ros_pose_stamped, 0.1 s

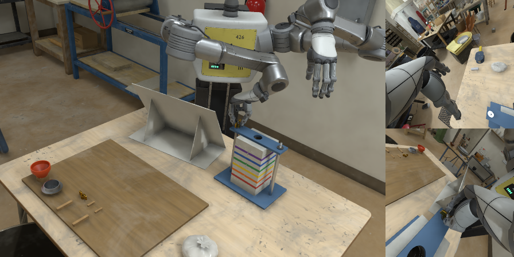R 417 27 251, 0 0 -100, -51 -86 0, 8, tips 16 36 133, 25 61 136, 8 59 135, -11 45 62. L 621 195 513, 0 0 -100, -100 0 0, 104, tips 9 10 133, 25 -112 135, 6 -113 135, -11 -113 131. Base. Camera 1613 -204 953, -85 4 -52, 2 100 6
right_pose: {position: {x: 0.4167, y: 0.0274, z: 0.2513}, orientation: {x: 0.965, y: -0.264, z: -0.001, w: 0.001}}
right_gripper: {position: 0.0081}
right_thumb: {thumb_x: 0.0162, thumb_y: 0.0357, thumb_z: 0.1332}
right_index: {index_x: 0.0250, index_y: 0.0608, index_z: 0.1359}
right_middle: {middle_x: 0.0080, middle_y: 0.0592, middle_z: 0.1351}
right_ring: {ring_x: -0.0108, ring_y: 0.0447, ring_z: 0.0620}
left_pose: {position: {x: 0.6209, y: 0.1947, z: 0.5133}, orientation: {x: 0.707, y: -0.707, z: -0.001, w: 0.001}}
left_gripper: {position: 0.1037}
left_thumb: {thumb_x: 0.0088, thumb_y: 0.0100, thumb_z: 0.1331}
left_index: {index_x: 0.0249, index_y: -0.1125, index_z: 0.1348}
left_middle: {middle_x: 0.0065, middle_y: -0.1126, middle_z: 0.1353}
left_ring: {ring_x: -0.0113, ring_y: -0.1133, ring_z: 0.1313}
base: {forward: 0.0000, left: 0.0000, turn_left: 0.000}

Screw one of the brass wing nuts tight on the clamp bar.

right_pose: {position: {x: 0.4180, y: 0.0278, z: 0.2514}, orientation: {x: 0.929, y: -0.371, z: 0.002, w: -0.001}}
right_gripper: {position: 0.0000}
right_thumb: {thumb_x: 0.0192, thumb_y: 0.0657, thumb_z: 0.1210}
right_index: {index_x: 0.0210, index_y: 0.0408, index_z: 0.1268}
right_middle: {middle_x: 0.0049, middle_y: 0.0432, middle_z: 0.1261}
right_ring: {ring_x: -0.0108, ring_y: 0.0450, ring_z: 0.0609}
left_pose: {position: {x: 0.6211, y: 0.1950, z: 0.5131}, orientation: {x: 0.707, y: -0.707, z: 0.000, w: 0.001}}
base: {forward: 0.0001, left: 0.0000, turn_left: 0.000}
